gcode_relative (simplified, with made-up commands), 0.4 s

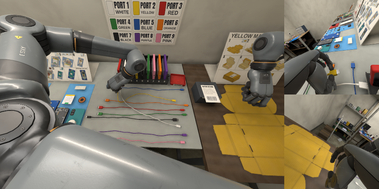R 485 -346 166, 3 -8 -100, -98 -21 -1, 13, tips 17 26 108, 26 67 109, 6 44 75, -13 40 67. L 411 272 78, 12 18 -98, 76 -64 -2, 3, tips 17 -32 107, 25 -58 109, 6 -45 63, -14 -43 56. Base. Head 18 58. Camera 116 21 572, 51 17 -84, 31 -95 0

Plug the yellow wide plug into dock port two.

T1 G91 G1 X0.0 Y0.0 Z0.0 A0.0 B0.0 C0.0 S13.0
T2 G91 G1 X21.6 Y-21.8 Z-43.5 A-0.2 B0.0 C-16.2 S0.0
T2 M100 (thumb) -0.4 2.9 2.2
T2 M100 (index) 0.5 -2.5 1.7
